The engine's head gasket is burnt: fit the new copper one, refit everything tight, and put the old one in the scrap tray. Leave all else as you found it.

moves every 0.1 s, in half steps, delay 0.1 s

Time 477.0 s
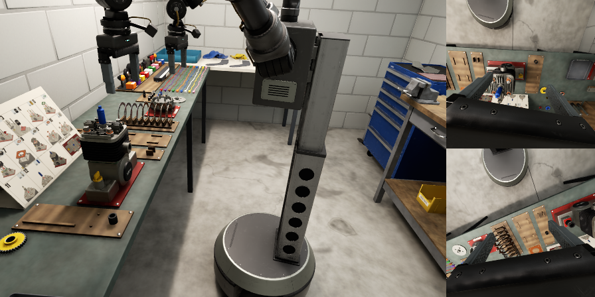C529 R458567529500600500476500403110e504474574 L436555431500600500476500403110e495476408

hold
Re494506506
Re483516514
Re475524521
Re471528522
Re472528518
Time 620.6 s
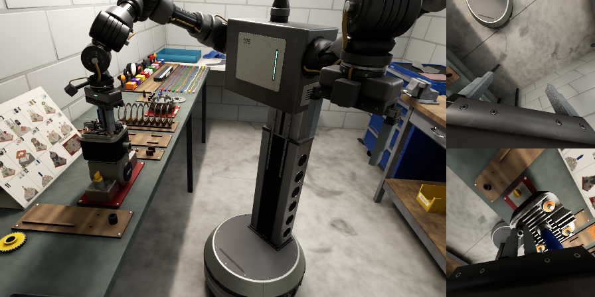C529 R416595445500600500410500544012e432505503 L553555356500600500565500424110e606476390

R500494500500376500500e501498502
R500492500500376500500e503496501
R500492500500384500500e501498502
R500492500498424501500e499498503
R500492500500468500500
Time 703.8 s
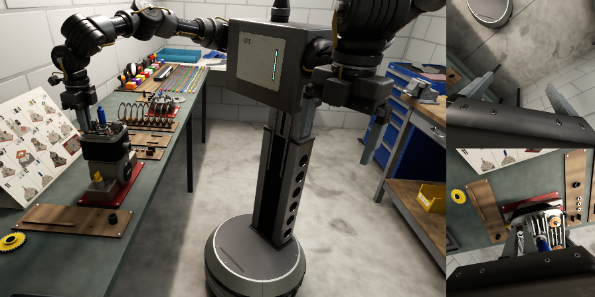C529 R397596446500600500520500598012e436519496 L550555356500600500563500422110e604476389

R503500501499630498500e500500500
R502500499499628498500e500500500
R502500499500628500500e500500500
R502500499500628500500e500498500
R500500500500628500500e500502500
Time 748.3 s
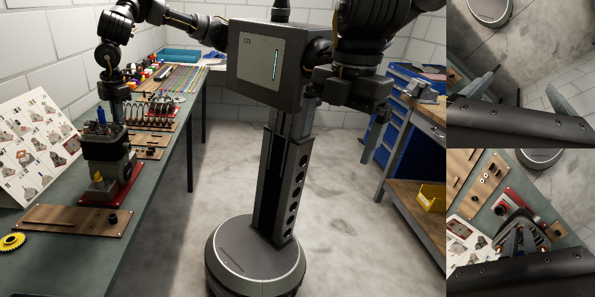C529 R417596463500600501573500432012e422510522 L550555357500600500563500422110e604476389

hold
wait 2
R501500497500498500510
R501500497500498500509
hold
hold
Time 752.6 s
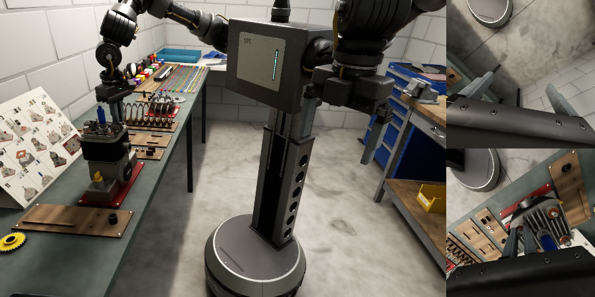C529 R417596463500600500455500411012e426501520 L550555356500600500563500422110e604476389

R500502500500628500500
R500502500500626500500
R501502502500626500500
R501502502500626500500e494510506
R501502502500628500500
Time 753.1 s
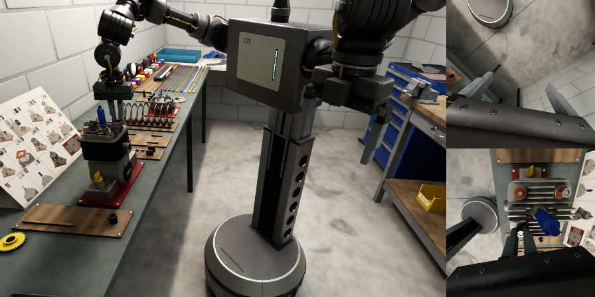C529 R417596463500600500400500496012e423508521 L550555356500600500563500422110e604476389

R503502501500628500500e501498502
R503502501500626500500e501498502
R503502501500626500500e502496499
R503502501500626500500e498504501
R504502501500628500500e500500500
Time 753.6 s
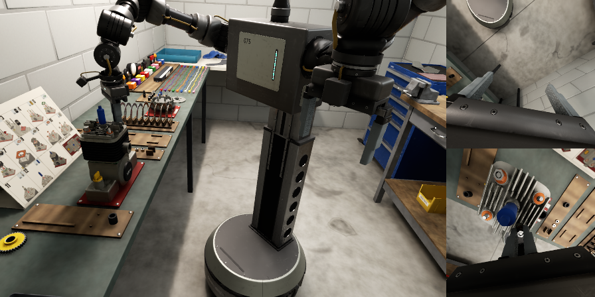C529 R416596463500600500450500586012e423508522 L550555356500600500563500422110e604476389

R504502501500626500500
R504502499500626500500e500500500
R504502499500626500500e500500500
R504502499500626500500e502496499
R504502499499626498500e498504501
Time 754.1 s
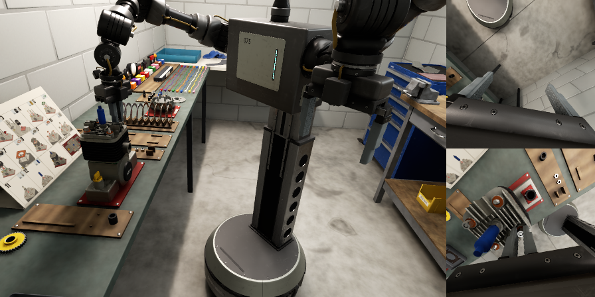C529 R416596463500600500553500585012e423509522 L550555357500600500563500422110e604476389

R503502497499626498500e500500500
R503502497500628500500e502498499
R501502497500628500500e500500500
R501502497500614500500
R501502497500592500500e500500500
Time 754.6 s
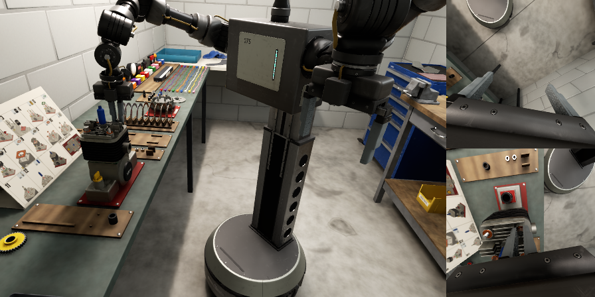C529 R417596463500600500600500494012e423508522 L550555357500600500563500422110e604476389

R501502497500574500500
R501502497500566500500e501498502
R502502499499552498500
hold
R502500499500510500500
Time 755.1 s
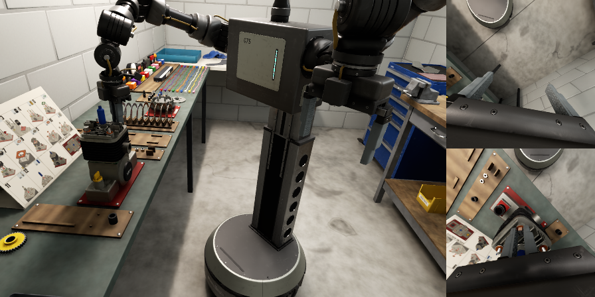C529 R417596463500600500577500437014e423509522 L550555356500600500563500422110e604476389

hold
hold
R502500499500500500510
R502500499500500500507
hold
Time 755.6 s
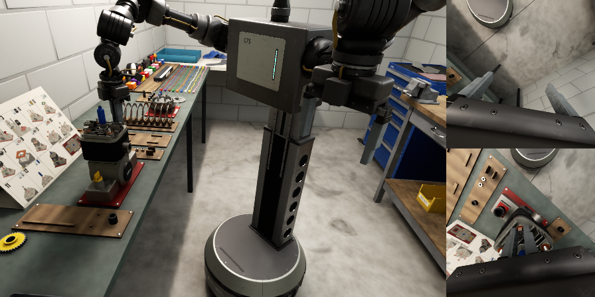C529 R417596463500600500575500433015e423509522 L550555356500600500563500422110e604476389

hold
R500498500
R500484500
R499466504500494500500
R498444520498468501500
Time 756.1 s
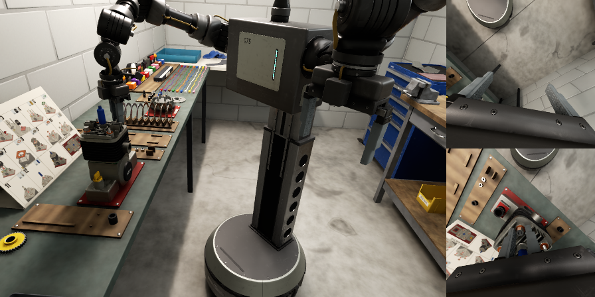C529 R417595463500600500575500433021e423509522 L550555356500600500563500422110e604476389

R497436543500438500500
R496450577500416500500e496448577
R494476603500406500500e488460599
R492496618500402500500e484474611
R492502618500402500500e487484609
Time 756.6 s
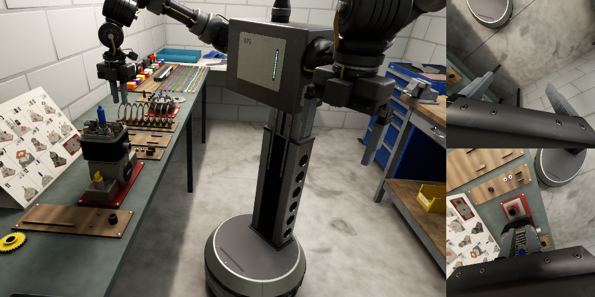C529 R416584479500600500599500488021e422498536 L550555356500600500563500422110e604476389

R494512616502402499500e491494606
R494526609502400499500e491506602
R494550597502400499500e487522584
R494574580500402500503e481546565
R497596554500402500500e472574543
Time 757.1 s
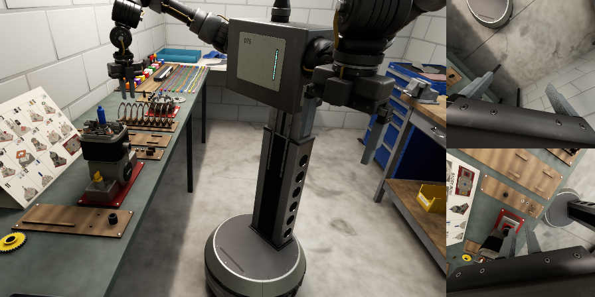C529 R414593507500600500570500572021e418500564 L551555357500600500563500422110e604476389

R498612532500402500500e470586518
R498616513500410500500e472590497
R499616503500424500500e476586485
R502614499501452502500e481582479
R502616499501478502500e484584478
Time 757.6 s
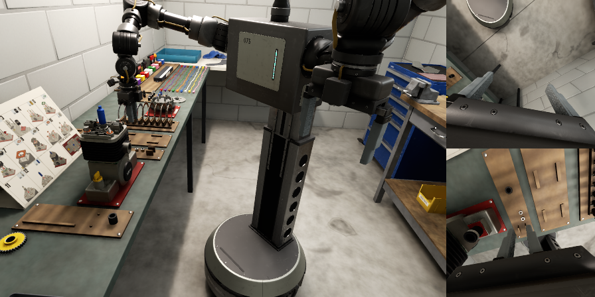C529 R413618511501600500511500599024e412518566 L550555356500600500563500422110e604476389

R500610500e489584485
R498604501e492590494
R498584501e496576495
R500560500e498552494
R502530499e500520494
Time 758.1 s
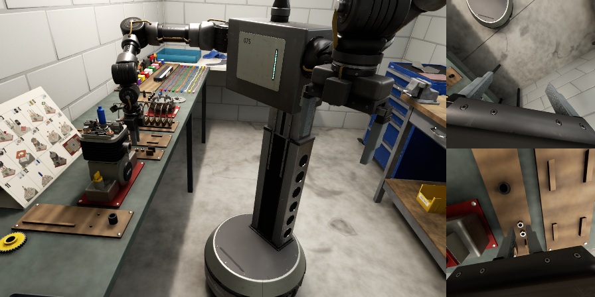C529 R413643511500600501507499600024e410538562 L550555356500600500563500422110e604476389

hold
hold
hold
R498500501
R498508501
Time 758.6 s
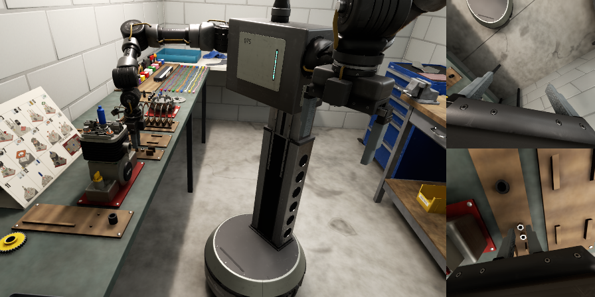C529 R414646511500600500507500600024e410541561 L550555356500600500563500422110e604476389

R496520501
R498528501500502500500
R498526501
R500520500
hold
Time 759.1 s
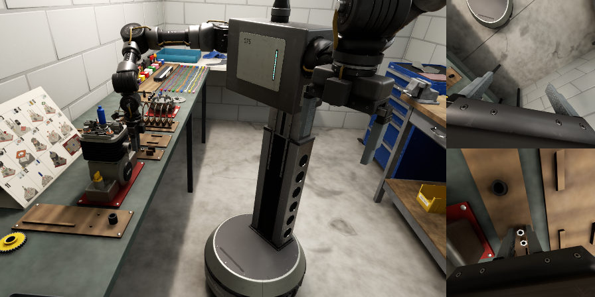C529 R413651511500600500508500600024e410544560 L550555356500600500563500422110e604476389

hold
hold
R500500500500500500476
R500500500
hold
hold
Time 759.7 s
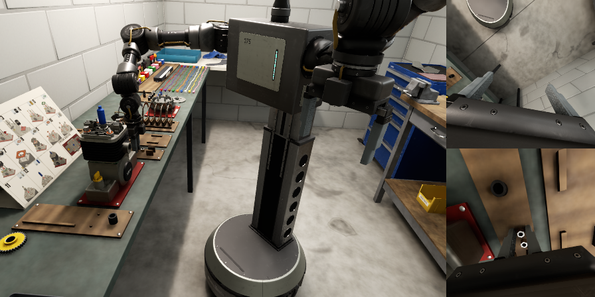C529 R413652511500600500508500600014e410545560 L550555356500600500563500422110e604476389

hold
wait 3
R500478500
R500454500
R500422500
R500402500500496500500
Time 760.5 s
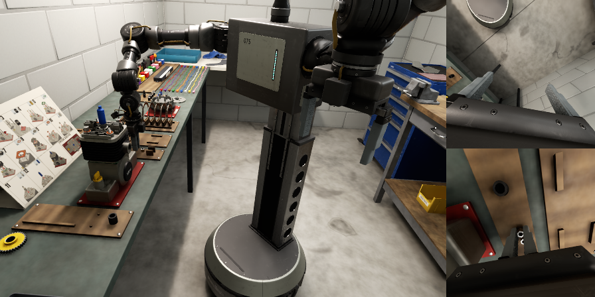C529 R413648511500600500507500600012e410542561 L550555356500600500563500422110e604476389

R500386500500480500500e504422520
R500380500500460500500
R500376500502432499500
R500378500502408499500
R499378498502396499500
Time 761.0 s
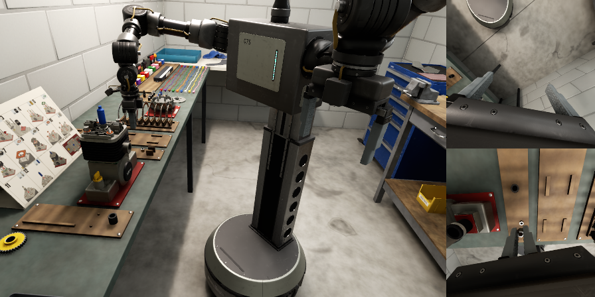C529 R413620511499600499482500598012e411525567 L550555356500600500563500422110e604476389

R497378490500392500500e521418506
R493386473502394499500e525406479
R486396450502392499500e527408455
R476420421500392500500e525428422
R470446401500392500500
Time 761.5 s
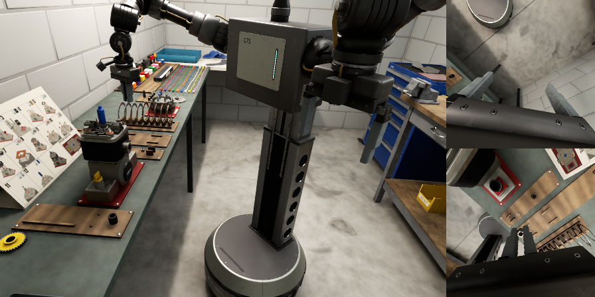C529 R411591507500600500412500547012e416504564 L550555357500600500563500422110e604476389

R463472388500392500500
R462488384500392500500
R462500384498392501500
R465504387498394501500
R471520404498402501500
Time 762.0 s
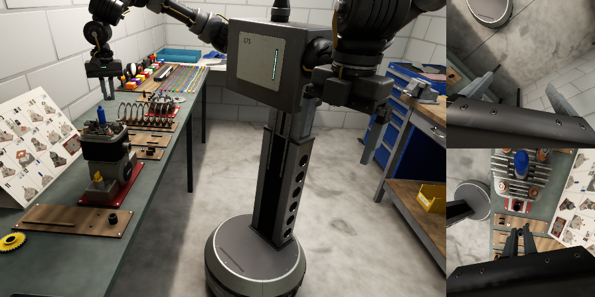C529 R403584480501600500409501458012e422497537 L550555356500600500563500422110e604476389

R476536428499416503500e519534416
R485544461499444503500
R493538485498470501500
R498522501
hold
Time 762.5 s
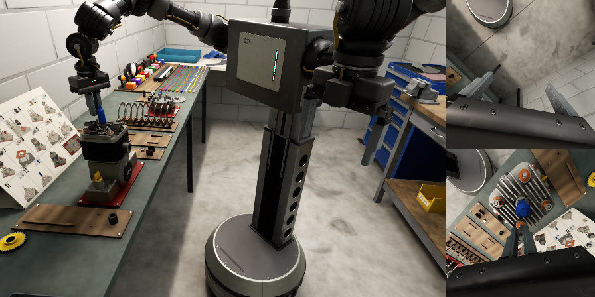C529 R399591464500600500449500414012e426503519 L550556356500600500563500422110e604476389

hold
R502500499
hold
hold
R500504500
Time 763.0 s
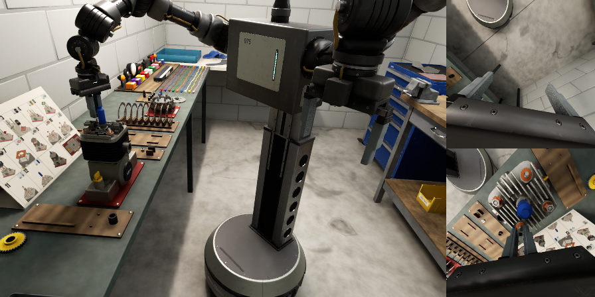C529 R399592464500600500450500413012e426504519 L550555356500600500563500422110e604476389

R502506499
R504508499
R504510499
R502514499
R500516500
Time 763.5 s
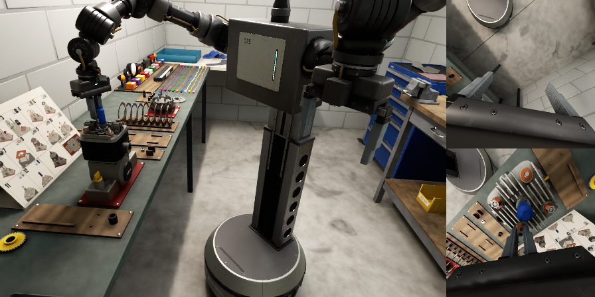C529 R399594464500600500450500414012e426504519 L550555356500600500563500422110e604476389

hold
hold
hold
R502504499500548500500e488524502
R502504499500596500500
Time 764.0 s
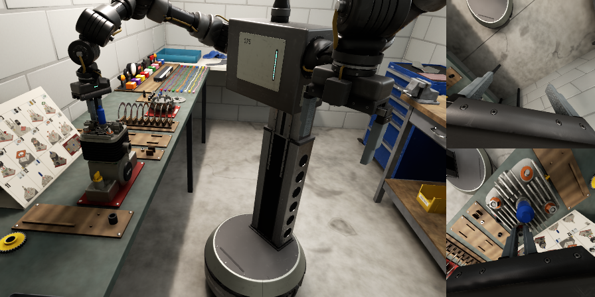C529 R399595464500600500450500414012e425505519 L550555356500600500563500422110e604476389

R502504499500624500500
R502504499500628500500
R503504501499630498500e492518502
R503504501499630498500e497506503
R503504501500630500500e502496499
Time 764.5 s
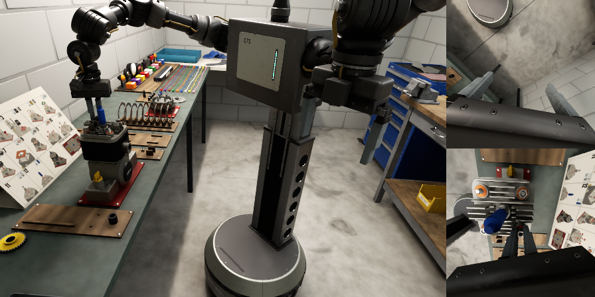C529 R399595464500600500400500490012e423512519 L550555356500600500563500422110e604476389

R504504501500628500500
R504504501500630500500e498504501
R504504501499628498500e498502501
R506504500499628498500e500498500
R506504500499628498500e500500500
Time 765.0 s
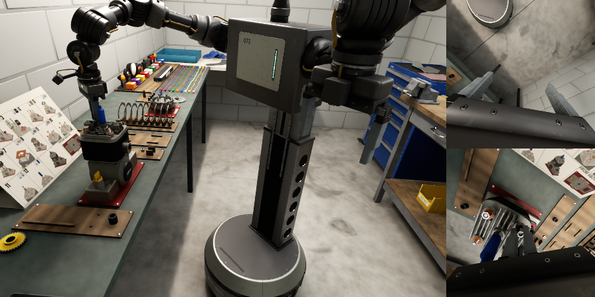C529 R398595464500600500445500584012e423512520 L550555356500600500563500422110e604476389

R506504500499630498500e499500498
R506504500499628498500e499500498
R506504498499630498500e499504496
R506504498499630498500e499504498
R506504498499630498500e497508499
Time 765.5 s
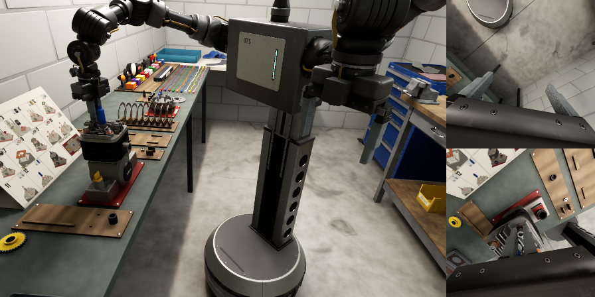C529 R398595464499600500548500587012e423511520 L550555357500600500563500422110e604476389

R505504496499630498500e499504498
R505504496499630498500e500500500
R505504496499628498500e500500500
R505504496499628498500e498504501
R503504495499628498500e499504503
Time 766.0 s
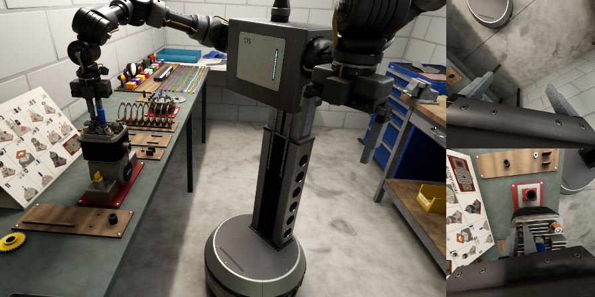C529 R399595465499600500600501496012e423511520 L550555357500600500563500422110e604476389

R503504495499628498500
R503504495498620501500e496508501
R503500495498580501500
R501496497e503488501
R501496497499508498500
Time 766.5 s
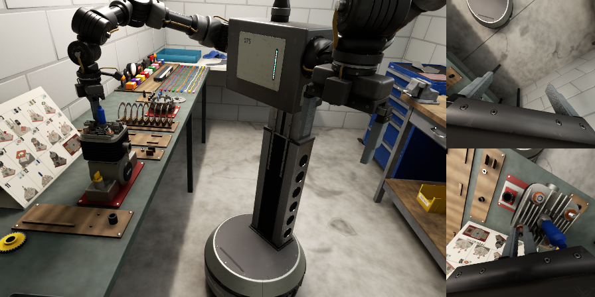C529 R399595464500600500553501416012e422512520 L550555357500600500563500422110e604476389

hold
hold
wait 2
R501498497498500501510
R501498497498500501509
hold
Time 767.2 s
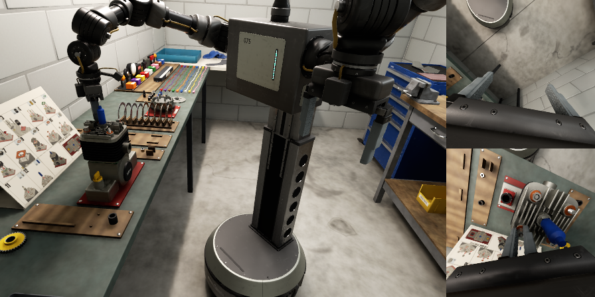C529 R399595464500600500550500414012e423511520 L550555356500600500563500422110e604476389

hold
R500500500500492500500
R498500501500450500500
R499500503500404500500
R501500502500376500500
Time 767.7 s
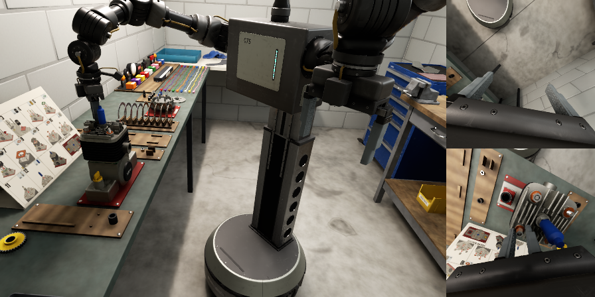C529 R399595464500600500567500426021e423510520 L550555356500600500563500422110e604476389

R500500500500370500500
R500500500500368500500e506490494
R500500500500368500500e501500497
R498500501500370500500
R498500501500370500500e502498499
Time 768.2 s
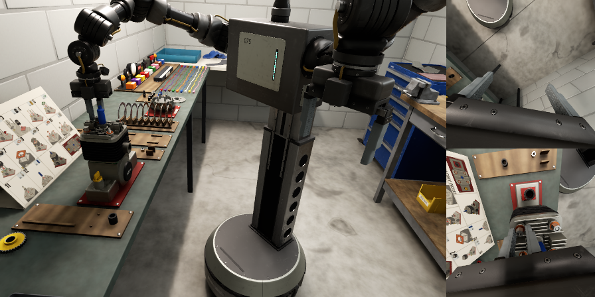C529 R399595464500600500599500517021e424508519 L550555356500600500563500422110e604476389

R501500502500368500500e500500500
R503500501500370500500e499502503
R500498500500370500500e501500502
R500500500498368501500e499500498
R500500500498368501500e499500503
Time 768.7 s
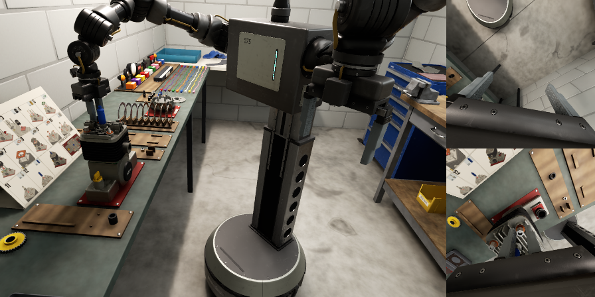C529 R399595464500600500529500596021e424508519 L550555356500600500563500422110e604476389

R500500500500370500500e501498502
R500498500500370500500e500500500
R500498500500368500500e500500500
R500500500500368500500e499504503
R500500500498368501500
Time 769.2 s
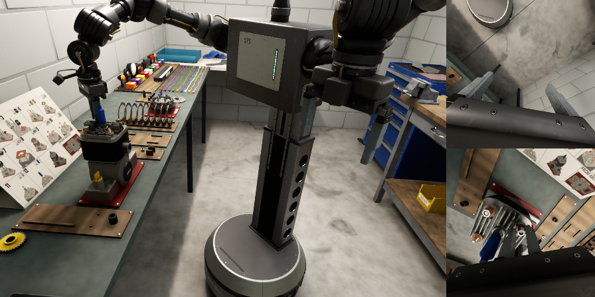C529 R399595464500600500426500568021e424508519 L550555356500600500563500422110e604476389

R498500501498368501500e500498500
R501500502500368500500e498504501
R501500502500370500500e497506499
R500500500500372500500e498504501
R500500500500384500500
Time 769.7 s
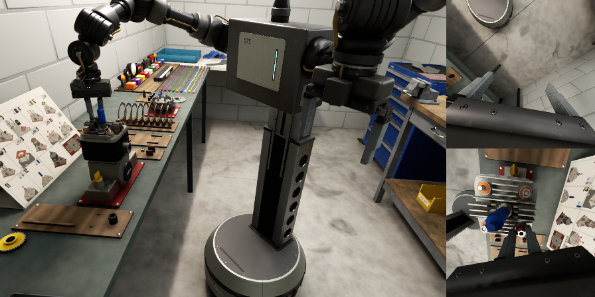C529 R399595464500600500407500463021e424508519 L550555356500600500563500422110e604476389

R500500500500404500479
R500500500500440500500
hold
hold
R500500500500508500500
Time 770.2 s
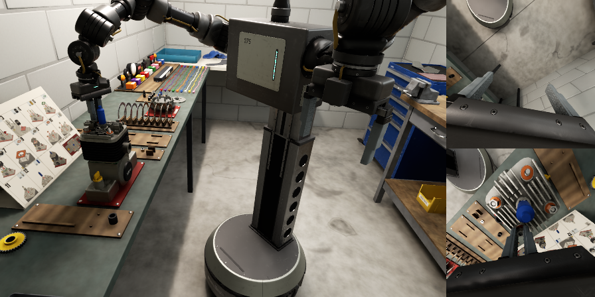C529 R399595464500600500450500413012e425506519 L550555356500600500563500422110e604476389

R500500500500548500500
R500500500500594500500
R500500500500622500500
R500500500500626500500
R501500502500628500500e492516502
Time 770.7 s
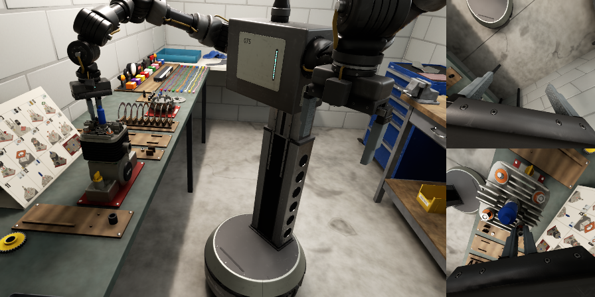C529 R399595464500600500409500459012e423511519 L550555356500600500563500422110e604476389

R503500501500628500500e497504503
R503500501500628500500e500500500
R503500501500628500500e500502500
R503500501500628500500e500502500
R503500501500626500500e499500498
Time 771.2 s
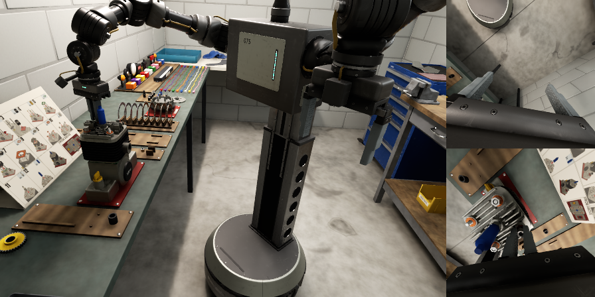C529 R399595464500600500415500553012e423511520 L550555356500600500563500422110e604476389

R503500501500628500500e499500498
R503500501500630500500e500500500
R503500501500628500500e500500500
R502500499500628500500e500502500
R502500499500628500500e501498497
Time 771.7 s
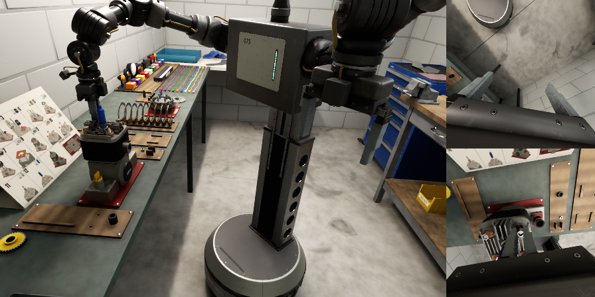C529 R399596464500600500508500600012e423511520 L550555356500600500563500422110e604476389

R504500499500626500500e499504498
R502500499500628500500e500502500
R502500499499628498500e500500500
R502500499499630498500e500498500
R502500499500628500500e500500500
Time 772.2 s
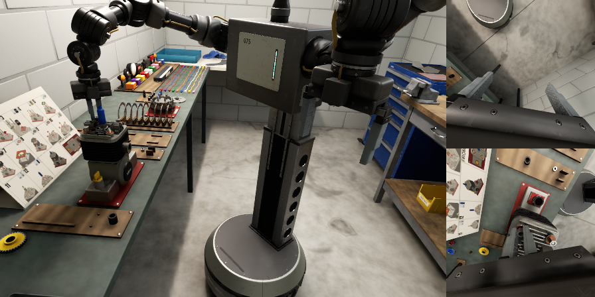C529 R399596464500600500592500539012e423512520 L550555356500600500563500422110e604476389

R502500499500626500500e500500500
R501500497500628500500e502498499
R501500497500628500500e500502500
R501500497500620500500
R501500497500578500500
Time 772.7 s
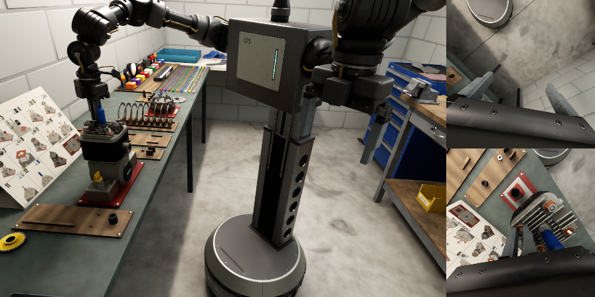C529 R399596464500600500577500436012e423512519 L550555357500600500563500422110e604476389

R502500499500536500500
hold
hold
hold
R500500500500498500510
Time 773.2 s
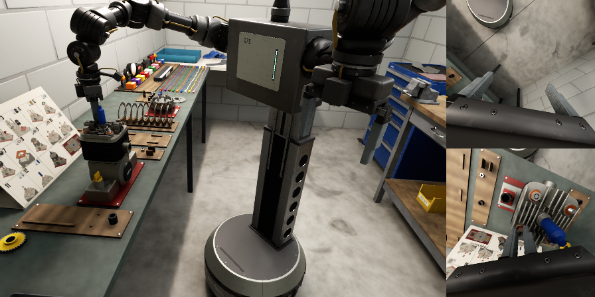C529 R399596464500600500550500413012e422513520 L550555356500600500563500422110e604476389

R500500500500498500509
hold
R500500500
R500500500500474500500
R500500500500426500500
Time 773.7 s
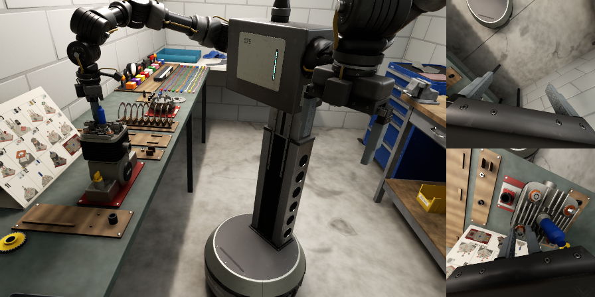C529 R399596464500600500551500414021e422513520 L550555356500600500563500422110e604476389

R500500500498386501500e508474499
R500500500500370500500
R501498502500370500500
R500498500500370500500e506486498
R501498502500370500500e501494502
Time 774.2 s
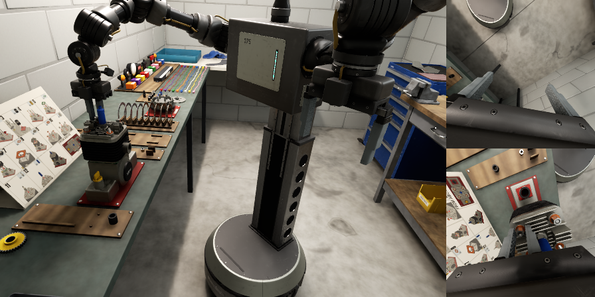C529 R399596464500600500600500494021e424509519 L550555356500600500563500422110e604476389

R500500500500368500500e500500500
R500500500500368500500
R500500500500370500500e500500500
R500498500500368500500e499504503
R500500500500368500500e497506503
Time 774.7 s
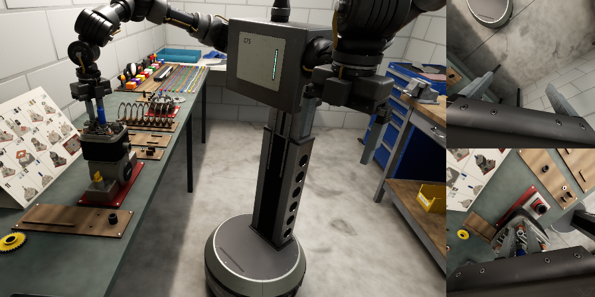C529 R399596464500600500549500587021e425507519 L550555356500600500563500422110e604476389

R498500501500368500500
R500500500500368500500e500500500
R501500502500370500500e498504501
R501500502500368500500e497504503
R500500500500368500500
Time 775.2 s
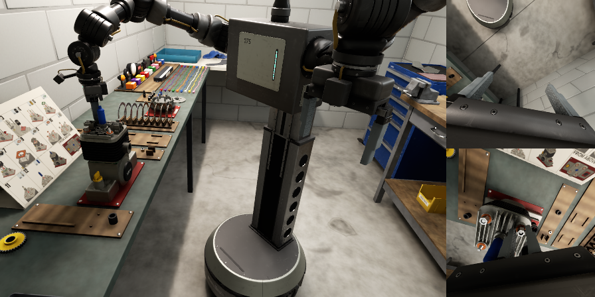C529 R399596464500600500443500582021e424508519 L550555356500600500563500422110e604476389

R500500500500368500500e501498502
R500500500500368500500e499504503
R500500500500370500500e497506503
R500500500500368500500e501498502
R500500500499370498500e501498502
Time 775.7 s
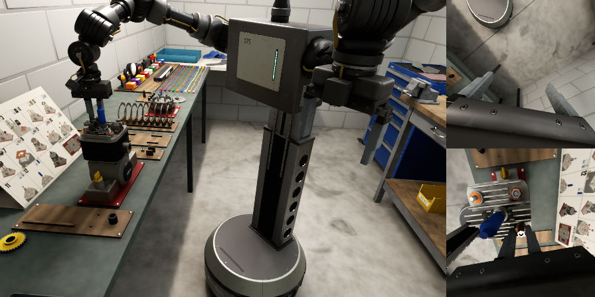C529 R399596464499600500401500484021e424508519 L550555356500600500563500422110e604476389

R501500502499376498500e498502501
R500498500500392500500
R500500500500424500479
R500500500500460500500
hold
